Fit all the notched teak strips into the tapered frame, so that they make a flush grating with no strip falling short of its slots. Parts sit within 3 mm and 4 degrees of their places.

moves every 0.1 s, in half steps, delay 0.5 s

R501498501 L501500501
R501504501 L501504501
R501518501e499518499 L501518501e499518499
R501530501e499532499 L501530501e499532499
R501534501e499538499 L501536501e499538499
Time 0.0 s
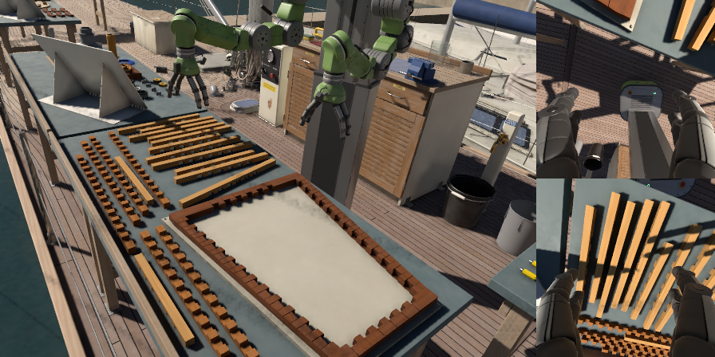C532 R440626579500600500582500442126t518426647i518574647m482574647r482426647e496578630 L558626536500600500418500558126t518574647i518426647m482426647r482574647e604587593

R501524501e499528499 L501526501e499528499
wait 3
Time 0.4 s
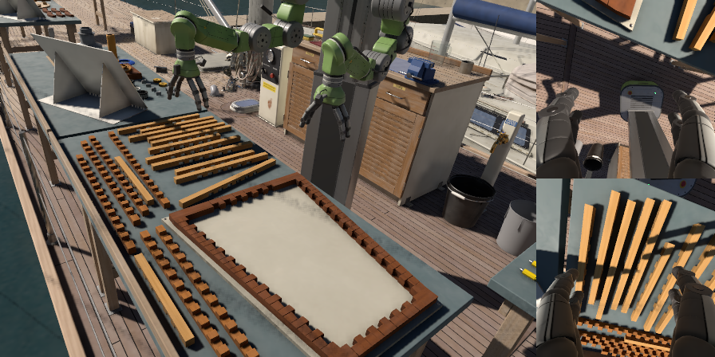C532 R439629579500600500582500442126t518426647i518574647m482574647r482426647e496579630 L558629536500600500418500558126t518574647i518426647m482426647r482574647e604589593

hold
hold
R498498523t500504500i500496500m500496500r500504500 L514502480500490500500t500496500i500504500m500504500r500496500
R494494550t500509500i500491500m500491500r500509500 L528504458500478500500t500490500i500510500m500510500r500490500
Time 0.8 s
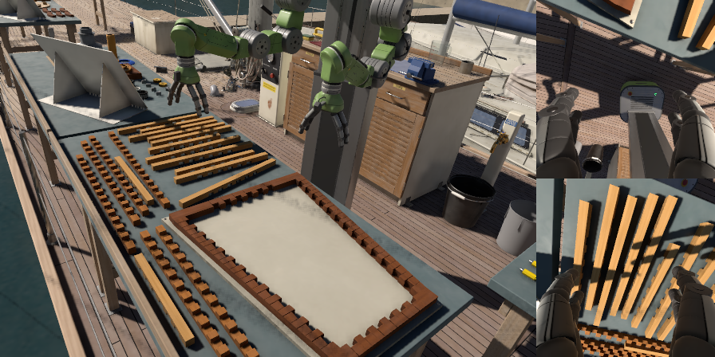C532 R439633579500600500582500442126t518426647i518574647m482574647r482426647e496585630 L558633536500600500418500558126t518574647i518426647m482426647r482574647e604594593

R491492577t500512500i500489500m500489500r500511500 L545506435500464500500t500488500i500512500m500512500r500488500
R490492595t500510500i500489500m500489500r500511500 L556508423499456501500t500490500i500511500m500511500r500489500
R489500605t500507500i500489500m500489500r500511500 L567508420499452501500t500493500i500511500m500511500r500489500
R488508606t500505500i500489500m500489500r500511500 L575506423499452499500t500495500i500511500m500511500r500489500
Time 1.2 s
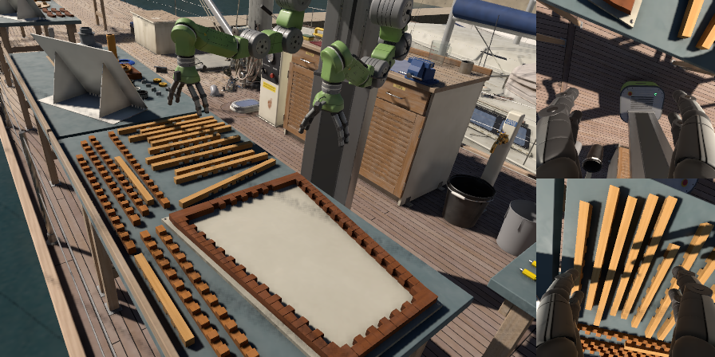C532 R439633580500600500582500442126t518426647i518574647m482574647r482426647e496585630 L558633536500600500418500557126t518574647i518426647m482426647r482574647e604594593

R488514606t500505500i500489500m500489500r500511500e509506525 L584504431499450499500t500495500i500511500m500511500r500489500e509496462
R488516606t500506500i500489500m500489500r500511500e514520541 L589502438499450499500t500494500i500511500m500511500r500489500e515492467
R488514606t500507500i500489500m500489500r500511500 L593500442499452499500t500493500i500511500m500511500r500489500e516490466
R489512608t500508500i500489500m500489500r500511500e511520535 L594496443499452499500t500492500i500511500m500511500r500489500e519490463
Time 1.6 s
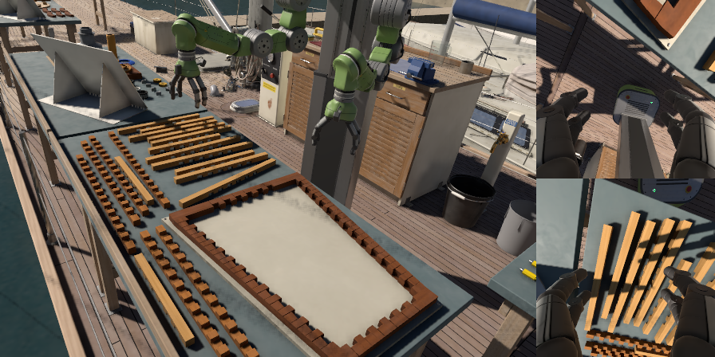C532 R437632596500600500582500442105t518440647i518560647m482560647r482440647e499586638 L567635522499600501406499533104t518560647i518440647m482440647r482560647e603595587

R491506606t500509500i500489500m500489500r500511500 L593492445499452499500t500491500i500512500m500512500r500488500
R491506606t500509500i500488500m500488500r500512500 L593492445499452499500t500491500i500512500m500512500r500488500
R491500606t500509500i500488500m500488500r500512500e504508528 L593492445499454499500t500491500i500512500m500512500r500488500e513494471
R492500608t500509500i500487500m500487500r500513500 L593496445499454499500t500491500i500512500m500512500r500488500
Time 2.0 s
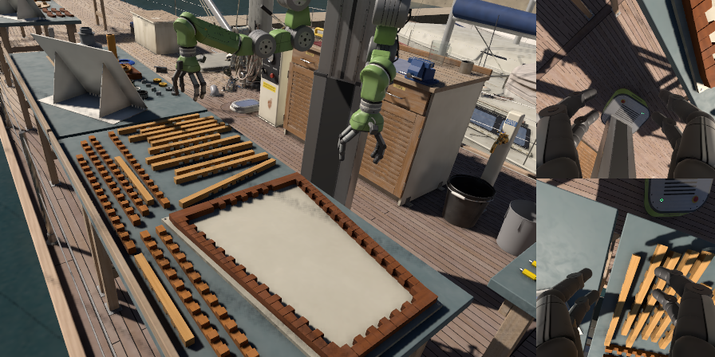C532 R434635618500600499582500442085t518447647i518547647m482547647r482453647e503589647 L585636507500600501400500498084t518553647i518453647m482453647r482547647e604595579

R493500606t500512500i500488500m500488500r500512500 L592498446499452499500t500488500i500512500m500512500r500488500
R493498606t500512499i500494499m500494499r500506499 L595500446499452499500t500488500i500506500m500506500r500494500
R495500608t500513499i500495499m500495499r500505499 L593506448499452499500t500487500i500505500m500505500r500495500
R495502608t500503500i500495499m500495499r500505499 L593508448499452499500t500497499i500505499m500505499r500495499
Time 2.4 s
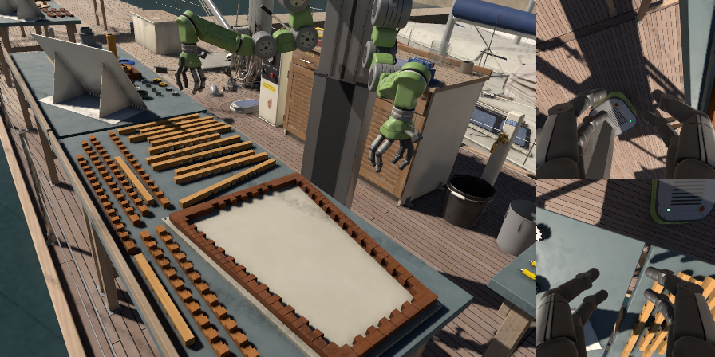C532 R432636641500600499582499442060t518457647i518534647m482534647r482466647e505591655 L604634495499600501407500464059t518542647i518467647m482467647r482533647e609593570

R495504608t500509497i500482494m500482494r500518494 L593510448499452499500t500489497i500518494m500518494r500482494
R495506602t500503500i500499500m500499500r500501500 L593512448497454500500t500495500i500501500m500501500r500499500
R497506585t500504500i500504501m500504501r500496501 L590516448497454500500t500492498i500508497m500508497r500492497
R499506562501500501500t500501502 L588516451499456499500t500500501i500491502m500491502r500509502
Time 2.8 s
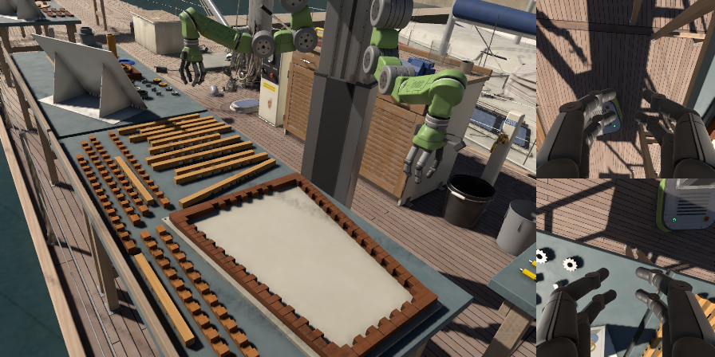C532 R430636663500600499582499442034t518471647i518522647m482522647r482478647e505592660 L624635484500600501424500435034t518528647i518478647m482478647r482522647e615590559

R500504533t500506498i500491497m500491497r500509497 L571514460497464497500
Rt500501501i500501501m500501501r500499501 L553510470497472497500r500507502
Ri500503501m500503501r500497501 L526506484i500497501m500497501
Rt500498501 L507500496497496500500
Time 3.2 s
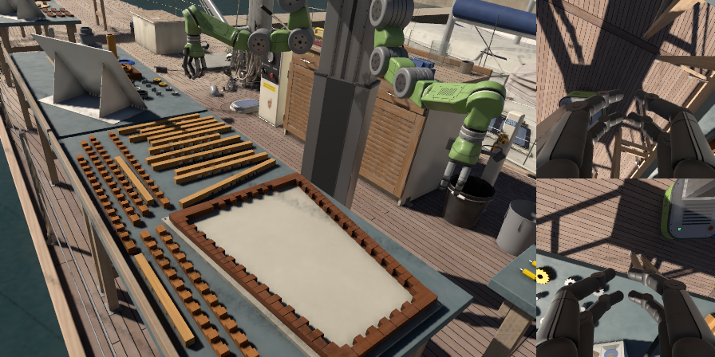C532 R429637684500600499582499442018t518479645i518513644m482513644r482487644e502591667 L643637472499600501451500413015t518519646i518488645m482488645r482513645e624588547

hold
hold
hold
hold
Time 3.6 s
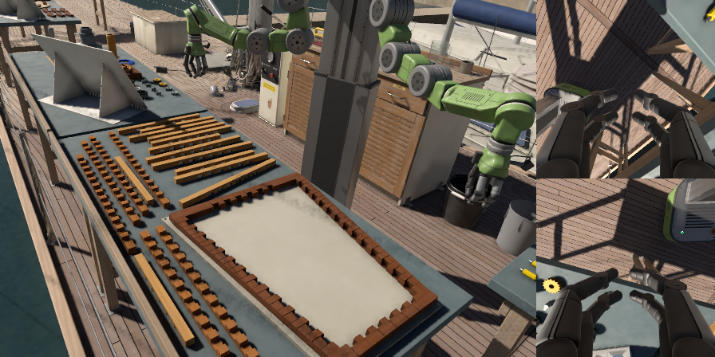C532 R429638690500600500582500442017t518482646i518514645m482514645r482486645e501591669 L657640465500600501473501404022t518519646i518481646m482481646r482519646e633583538

E506508
E523528
E541550
E548558
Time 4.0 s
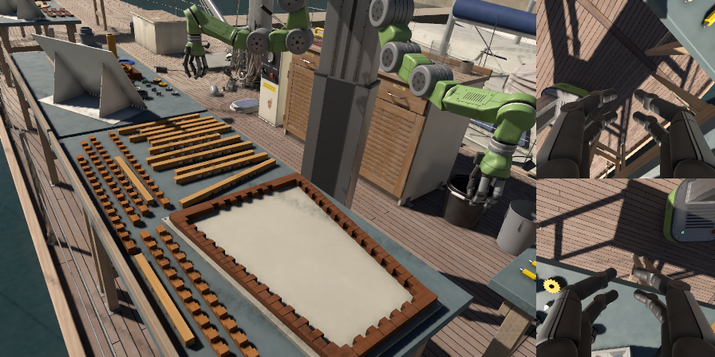C532 R429638690500600500582500442023t518481646i518519646m482519646r482481646e501591669 L657640464500600500474500404023t518519646i518481646m482481646r482519646e633582537

E537545
hold
hold
hold
hold
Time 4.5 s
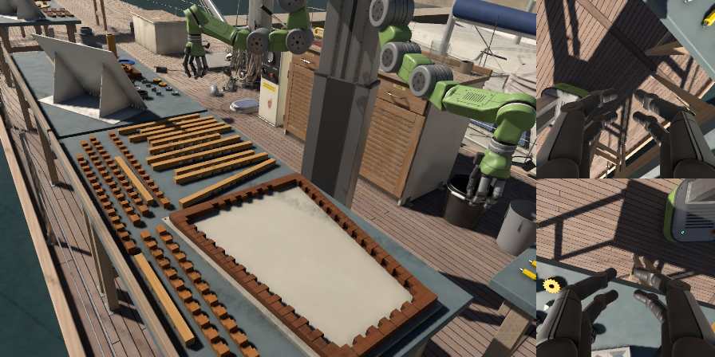C532 R429638690500600500582500442023t518481646i518519646m482519646r482481646e501591669 L657640464500600500473500404023t518519646i518481646m482481646r482519646e633583538

hold
hold
hold
B504502495
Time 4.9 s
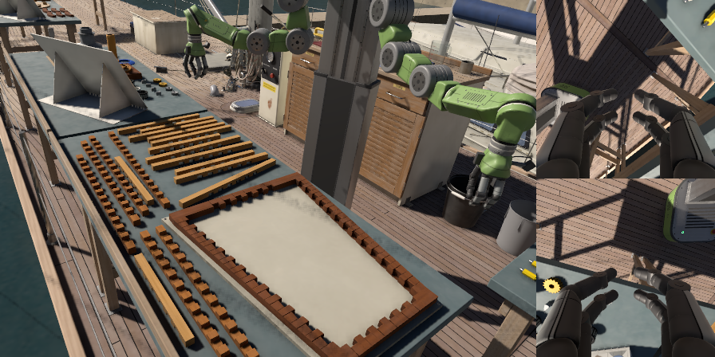C532 R429638690500600500582500442023t518481646i518519646m482519646r482481646e501591669 L657640464500600500473500404023t518519646i518481646m482481646r482519646e633583538

B511505486
B521509474
B530513463
B539516454
B546519445
B551521438
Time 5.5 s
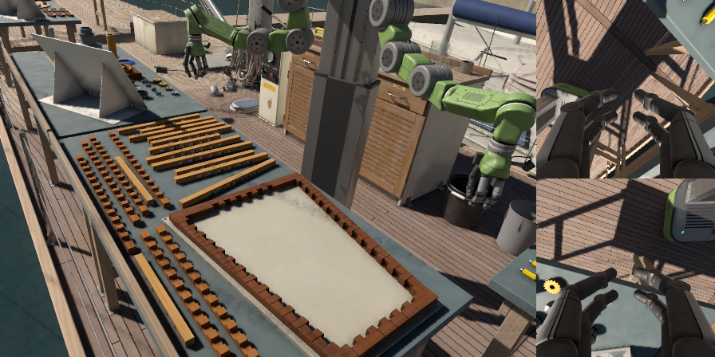C532 R429638691500600500581500442023t518481646i518519646m482519646r482481646e501591669 L655640463500600500473499404023t518519646i518481646m482481646r482519646e633583537

B556522432
B559522429
B560523428
B559523428
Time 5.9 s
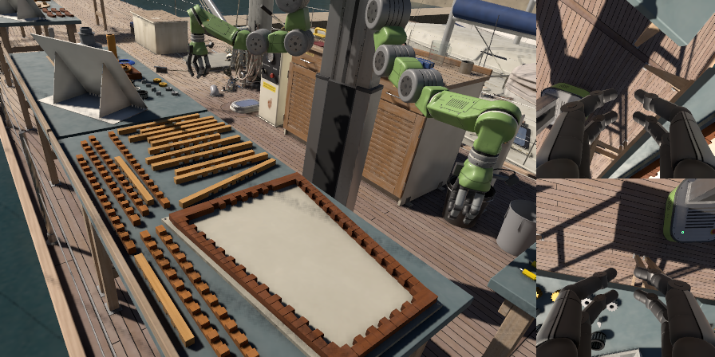C532 R432638694500600500574500433023t518481646i518519646m482519646r482481646e501591665 L630640442499600500462499408023t518519646i518481646m482481646r482519646e619583520

B558522430
B555521433
B551520439
B544518446
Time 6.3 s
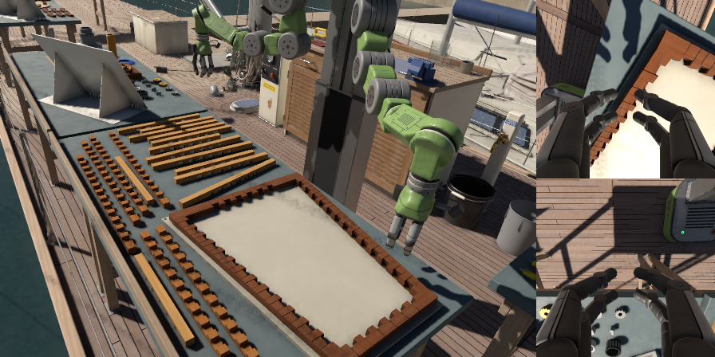C532 R437638698500600500559500419023t518481646i518519646m482519646r482481646e499591656 L581641411499600500444500417023t518519646i518481646m482481646r482519646e587582492

B537516454
B528512464
B520509475
B511505487
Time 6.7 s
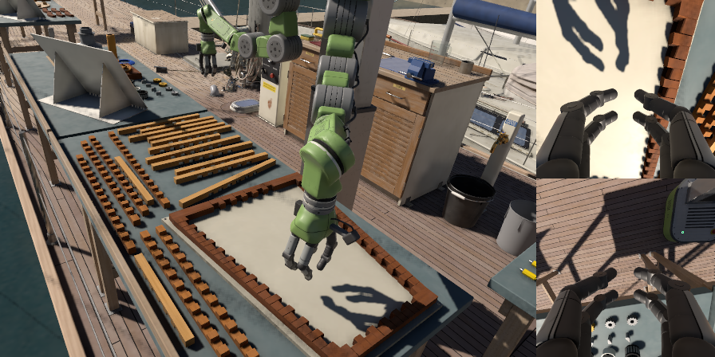C532 R442638701500600500542500409023t518481646i518519646m482519646r482481646e495591648 L526641392500600500429500430023t518519646i518481646m482481646r482519646e547583469

hold
hold
hold
hold
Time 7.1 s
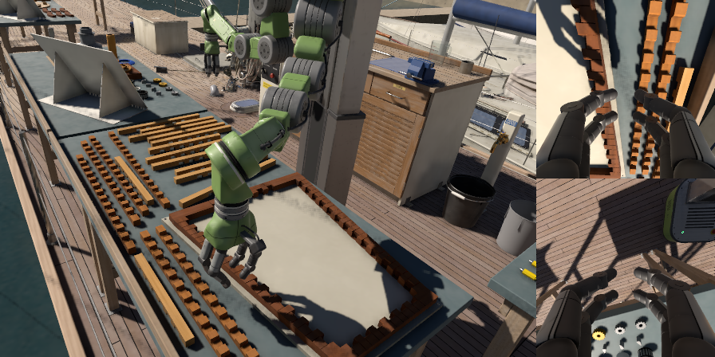C532 R446638703500600500531500405023t518481646i518519646m482519646r482481646e492591643 L493641386500600500421500439023t518519646i518481646m482481646r482519646e519583459

hold
R498500499
hold
hold
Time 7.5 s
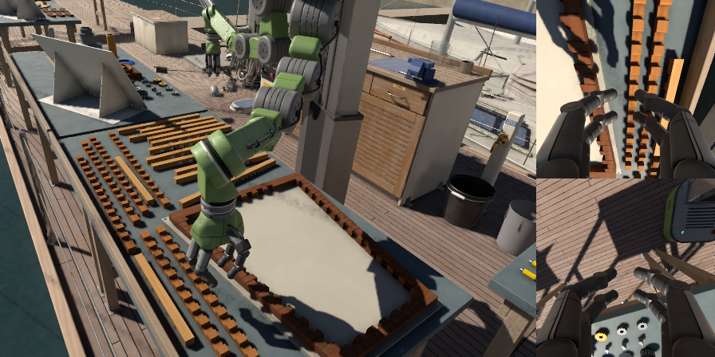C532 R447638704500600500529500404023t518481646i518519646m482519646r482481646e491591642 L488640385500600500420500440023t518519646i518481646m482481646r482519646e514583458

hold
L492514500
L480532496500502500500
L477550499
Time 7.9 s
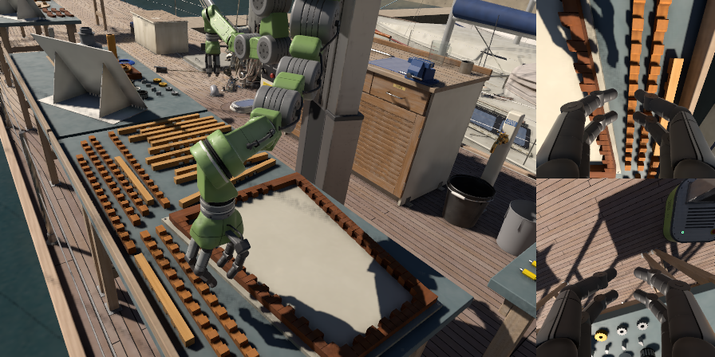C532 R447638703500600500529500404023t518481646i518519646m482519646r482481646e491591642 L487640385500600500420500440023t518519646i518481646m482481646r482519646e514582457

L484554504
L493548504
L499530502
L501514502
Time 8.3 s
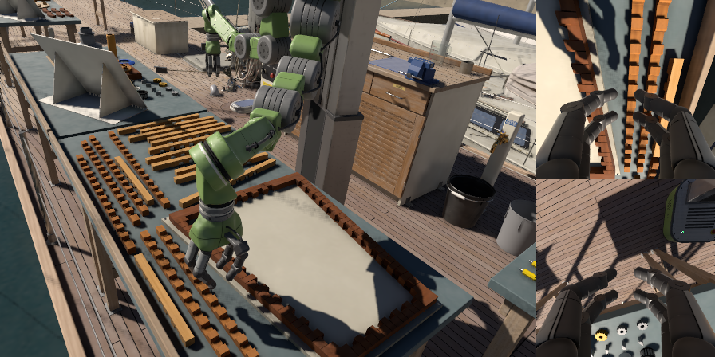C532 R447638704500600500529500404023t518481646i518519646m482519646r482481646e491591642 L486643385500600500420500440023t518519646i518481646m482481646r482519646e514583457

L503504503
L505498504
L508498507
L510498507
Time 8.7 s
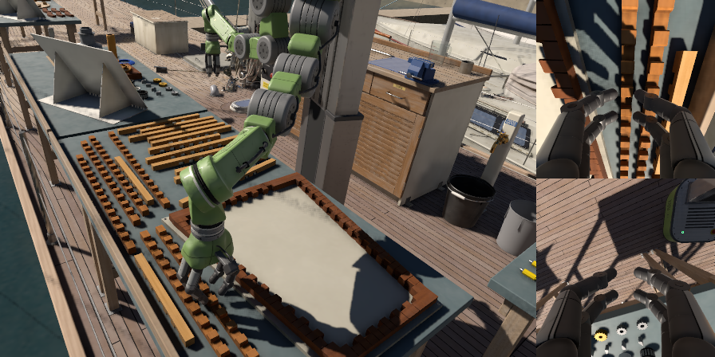C532 R447638703500600500529500404023t518481646i518519646m482519646r482481646e491591642 L483653385500600501419500441023t518519646i518481646m482481646r482519646e511584456

L508498507
L505500504
L502502501
L500502500
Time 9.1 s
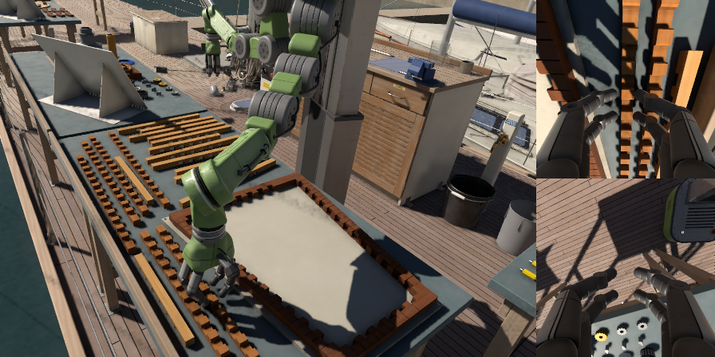C532 R447638703500600500529500404023t518481646i518519646m482519646r482481646e491591642 L483654385500600500419500441023t518519646i518481646m482481646r482519646e512585457

L498502499t500498500i500502500m500502500r500498500
Lt500496500i500504500m500504500r500496500
L501500502t500496500i500504500m500504500r500496500
Lt500496500i500504500m500504500r500496500
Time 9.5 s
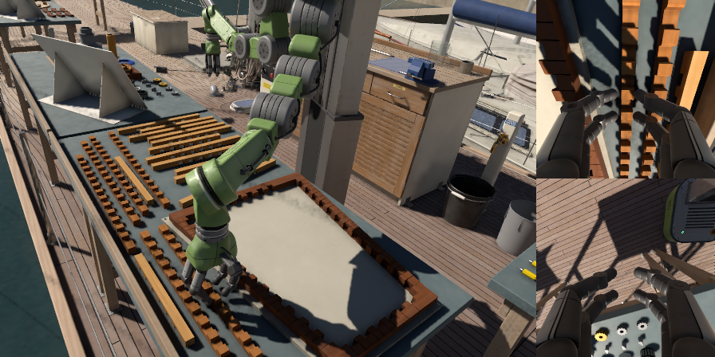C532 R447638703500600500529500404023t518481646i518519646m482519646r482481646e491591642 L485654386500600500419500441023t518519646i518481646m482481646r482519646e513587458

Lt500501500i500504500m500504500r500495500
Lt500495498i500508497m500508497r500493497
L502496501t500484493i500522490m500522490r500478490
L502488501t500475487i500534480m500534480r500466479
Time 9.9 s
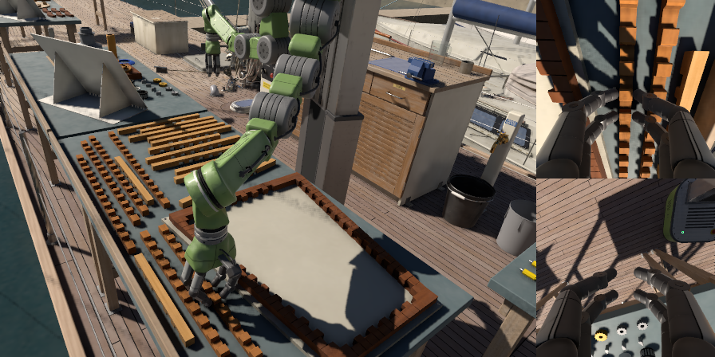C532 R447638703500600500529500404023t518481646i518519646m482519646r482481646e491591642 L484655386500600500419500441019t518517646i518482646m482482646r482518646e512586457

L500474500t500473486i500536478m500536478r500463477
L501460502r500464478
L501454502t500475486
L501458502i500536478m500536478
L501468502
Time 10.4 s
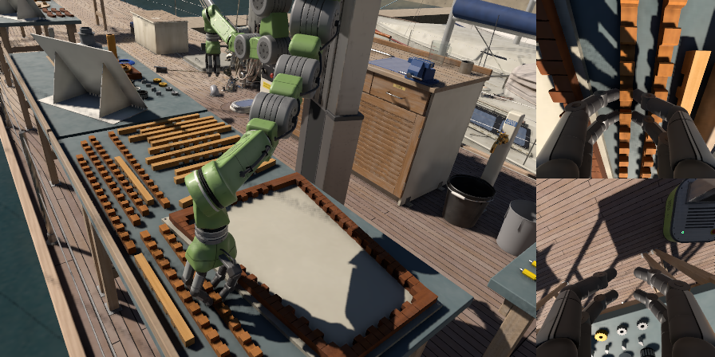C532 R447638703500600500529500404023t518481646i518519646m482519646r482481646e491591642 L484655386500600500419500441013t518515646i518486646m482486646r482515646e512587457

L501482502
hold
hold
hold
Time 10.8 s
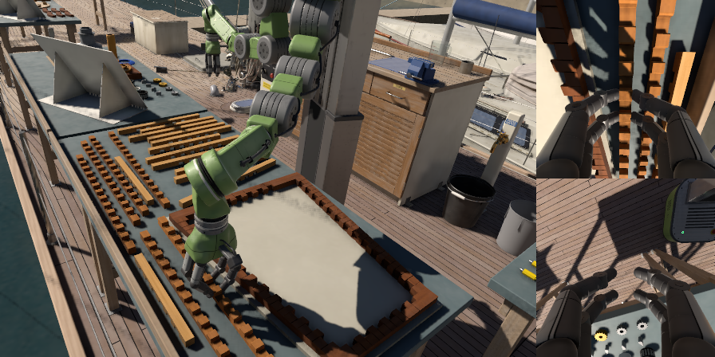C532 R447638703500600500529500404023t518481646i518519646m482519646r482481646e491591642 L484650386500600500419500441011t518513646i518486646m482486646r482513645e513585458

hold
hold
L501496502
L503496503
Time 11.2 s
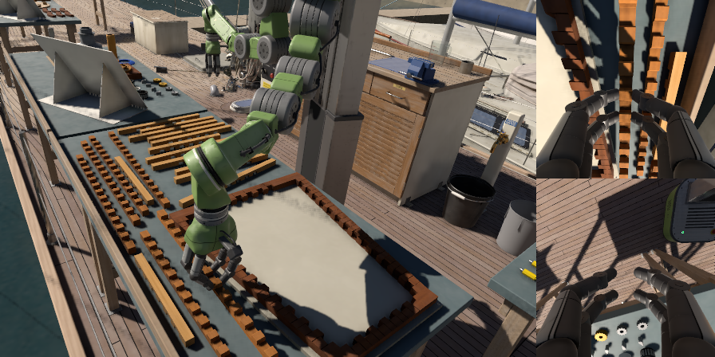C532 R447638703500600500529500404023t518481646i518519646m482519646r482481646e491591642 L484645386500600500419500441011t518513645i518486646m482486646r482513645e512584458

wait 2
L502496501
hold
L514494510
L534490525498500501500
L561486541497500503500
L583484556497500503500
L596486564497500503500
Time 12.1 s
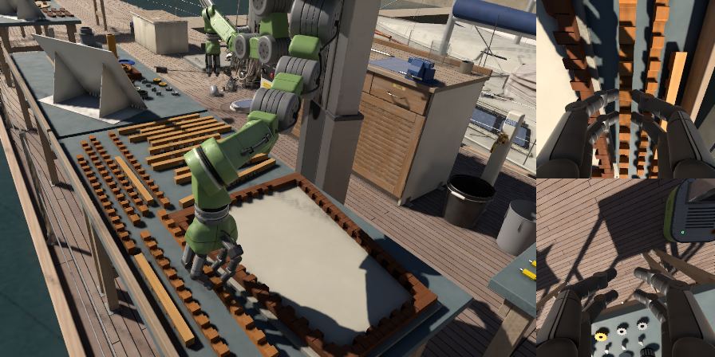C532 R447638703500600500529500404023t518481646i518519646m482519646r482481646e491591642 L485644386500600500419500441011t518513645i518486646m482486646r482513645e513584458

L599492567497500503500
L598498569497500503500
L598502569497500503500
L598504569499500504500
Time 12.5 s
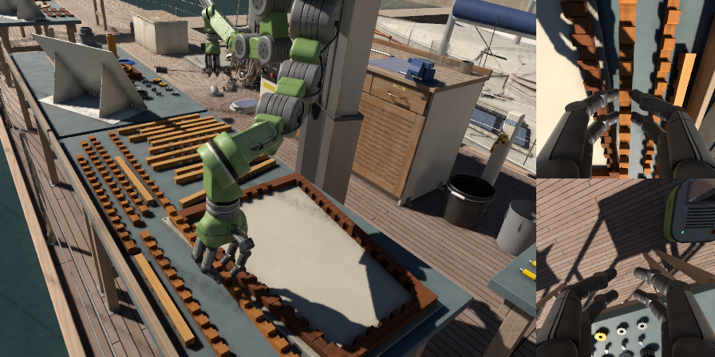C532 R447638703500600500529500404023t518481646i518519646m482519646r482481646e491591642 L491643390499600499419498441011t518513645i518486646m482486646r482513645e517589464

L598506569499500504500
L596510570497502503500
L596516570497502503500
L585520563499500504500
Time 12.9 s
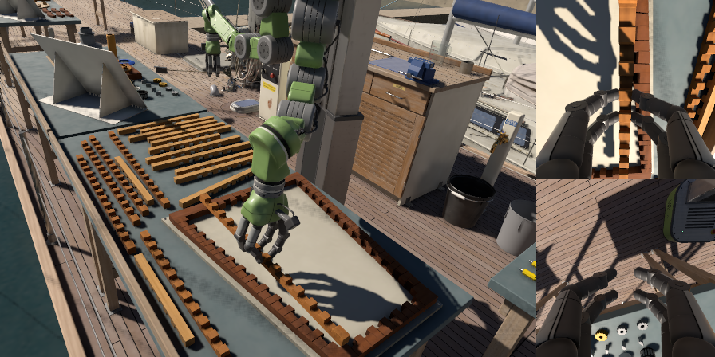C532 R447638704500600500529500404023t518481646i518519646m482519646r482481646e491591642 L511641404495600495419493441011t518513645i518486646m482486646r482513645e529598480

L567520549499500502500
L543514532
L521508515
hold
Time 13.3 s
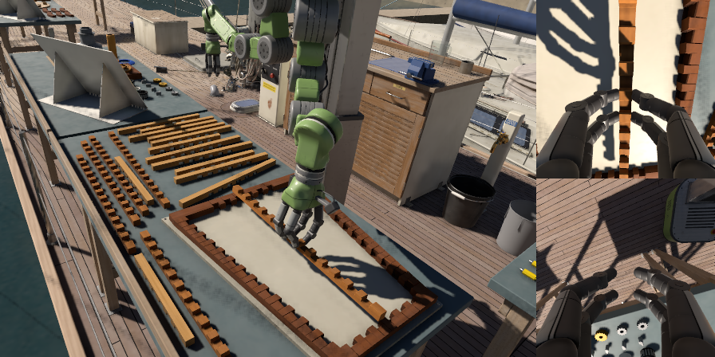C532 R447638704500600500529500404023t518481646i518519646m482519646r482481646e491591642 L530642418492599492419489442011t518513645i518486646m482486646r482513645e537603496

hold
hold
hold
hold
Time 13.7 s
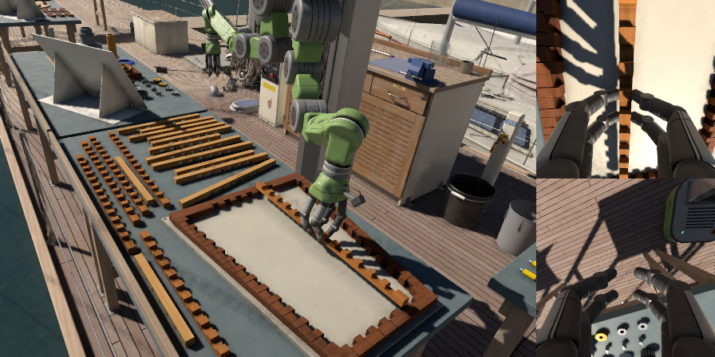C532 R447638704500600500529500404023t518481646i518519646m482519646r482481646e491591642 L544645428490599490419486442011t518513645i518486646m482486646r482513645e540606507

L501500498
hold
hold
Lt500476487i500537477r500465479
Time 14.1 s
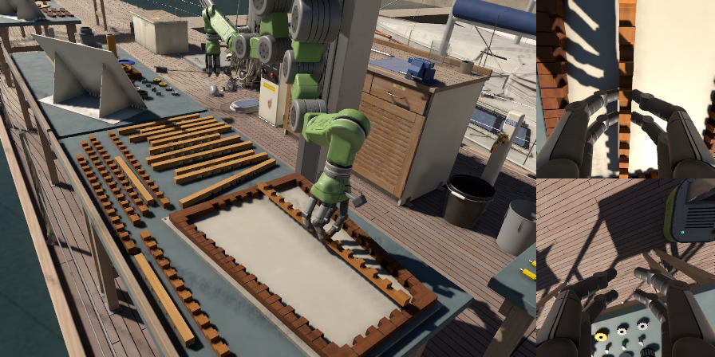C532 R447638704500600500529500404023t518481646i518519646m482519646r482481646e491591642 L545646429490599491419487442011t518513645i518486646m482486646r482513645e540606507

hold
L502500501
L502504501
L500508500499500502500
L500512500
L500512500
L499508504
L496504505
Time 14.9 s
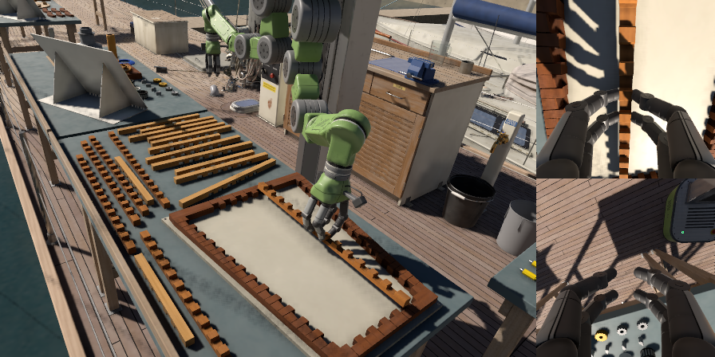C532 R447638704500600500529500404023t518481646i518519646m482519646r482481646e491591642 L545646429490599491419487442011t518513645i518486646m482486646r482513645e540606507

L496504507
L499504504502500501500
L501504502
L505504504502498499500
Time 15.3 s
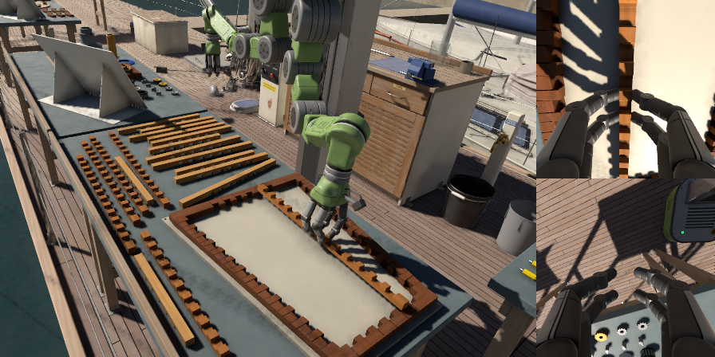C532 R447638704500600500529500404023t518481646i518519646m482519646r482481646e491591642 L545648429490599491419486442011t518513645i518486646m482486646r482513645e540607508

R500500500 L503508503506498493500
L501508498510500488500
L499510498510500488500
L499510498507500490500
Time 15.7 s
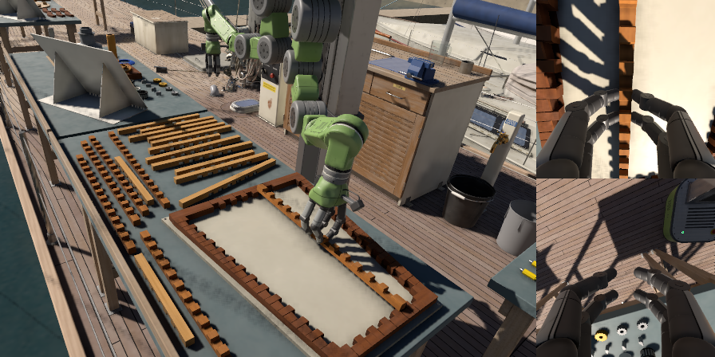C532 R447638704500600500529500404023t518481646i518519646m482519646r482481646e491591642 L544649429490599491419486442011t519513645i518486646m482486646r482513645e539607508

L499510498505500491500
L498508499502500492500
L500504500501500496500
hold
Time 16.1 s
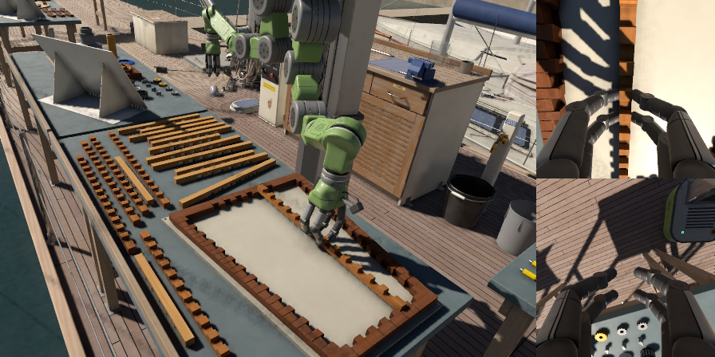C532 R447638704500600500529500404023t518481646i518519646m482519646r482481646e491591642 L544651430494600495419492442011t519513645i518486646m482486646r482514645e539607507

hold
L500500500t500486494i500522489m500522490r500479491
L500502500t500499499i500502499m500502499r500498499
Lt500501500i500499500m500499500r500501500
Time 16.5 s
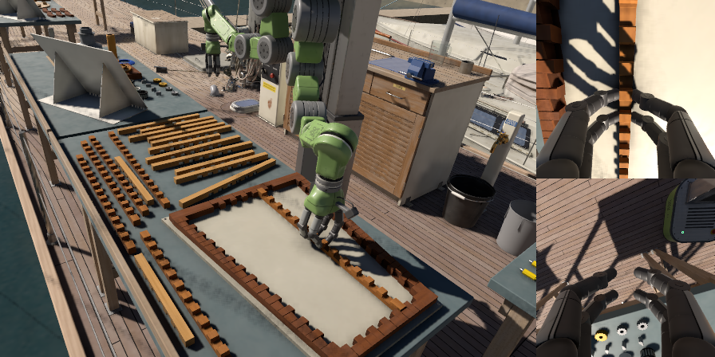C532 R447638704500600500529500404023t518481646i518519646m482519646r482481646e491591642 L544653429500600499419500441011t518513645i518486646m482486646r482513645e539606505

L500496500t500501500i500499500m500499500r500501500
L500476500t500501500i500499500m500499500r500501500
L492456500t500501500i500499500m500499500r500501500
L459456498
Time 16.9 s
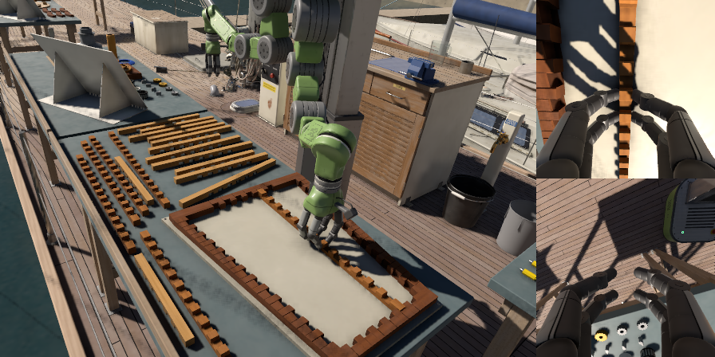C532 R447638704500600500529500404023t518481646i518519646m482519646r482481646e491591642 L544653429501600499419500441012t518514646i518486646m482486646r482514646e539606505

L423470498t500502500i500498500m500498500r500502500
L398480499i500498500r500502500
L392486499t500502500m500498500r500502500
L392490505501500502500
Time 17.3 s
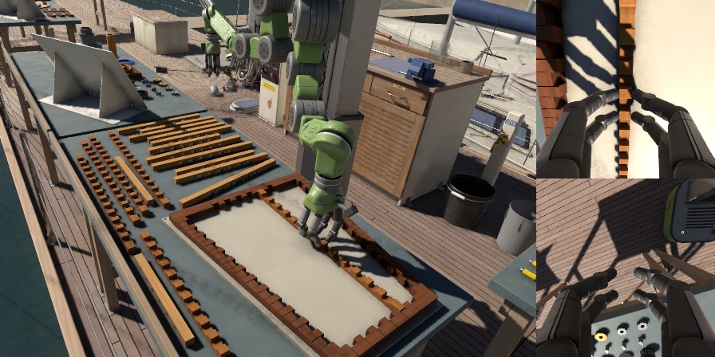C532 R447638704500600500529500404023t518481646i518519646m482519646r482481646e491591642 L544650429501600499419500441017t518516646i518483646m482483646r482516646e539606505

L392492513i500499500
L393492522
Re500502500 L397494532e476492503
L398494540r500501500
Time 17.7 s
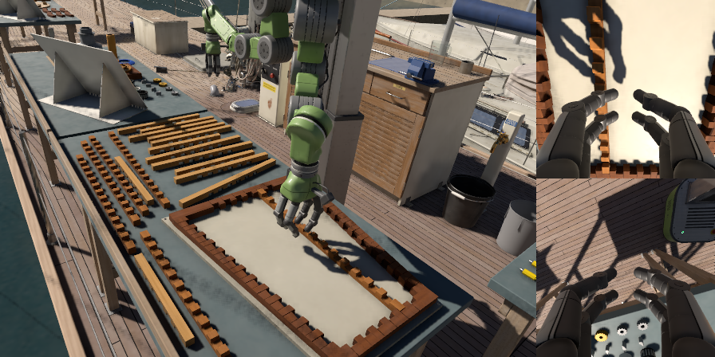C532 R447638704500600500529500404023t518481646i518519646m482519646r482481646e491591642 L527644429501600499419500441020t518518646i518482646m482482646r482518646e536603503

L402496548
L406496555
L409496560
L414496564
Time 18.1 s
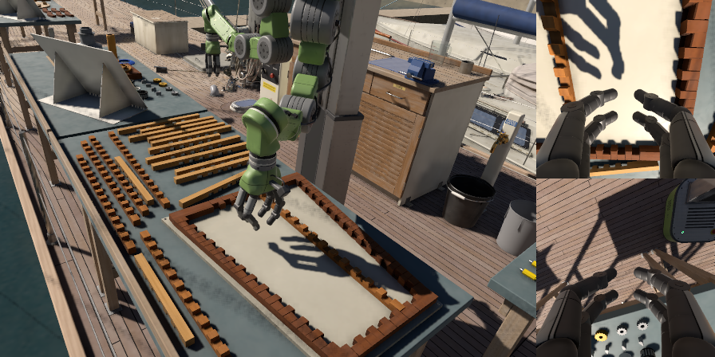C532 R447638704500600500529500404023t518481646i518519646m482519646r482481646e491591642 L504642432501600499419500441022t518519646i518481646m482481646r482519646e530602501

L417498569
L419498574
L421498576
L423498577
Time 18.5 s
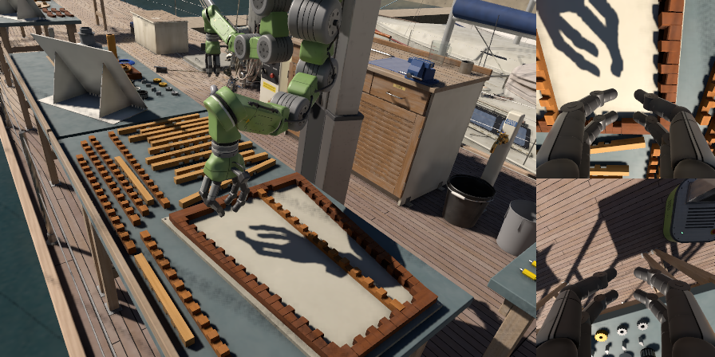C532 R447638704500600500529500404023t518481646i518519646m482519646r482481646e491591642 L483641443501600499419500441022t518519646i518481646m482481646r482519646e525602503

L425498578
L426498578
L426498578
L426500580502502501500
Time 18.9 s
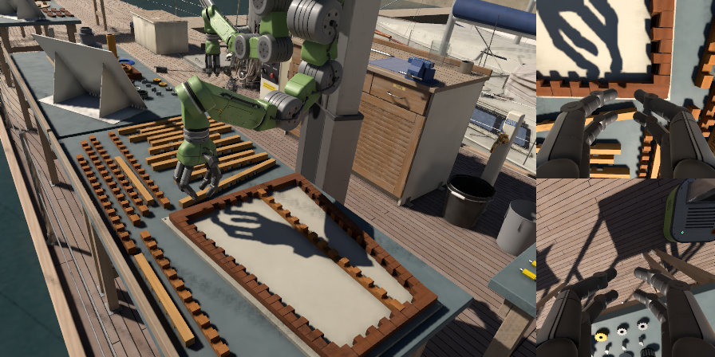C532 R447638704500600500529500404023t518481646i518519646m482519646r482481646e491591642 L465641458501600499419500441022t518519646i518481646m482481646r482520646e520603506

L426500580
L426500580
L426500578501500502500
L426500578
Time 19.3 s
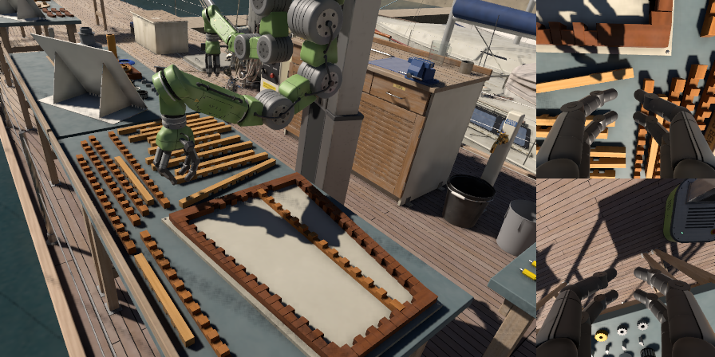C532 R447638704500600500529500404023t518481646i518519646m482519646r482481646e491591642 L451641472501600499419500441022t518519646i518481646m482481646r482520646e514603509

L426500578
L428502579
L428504581
L426504580
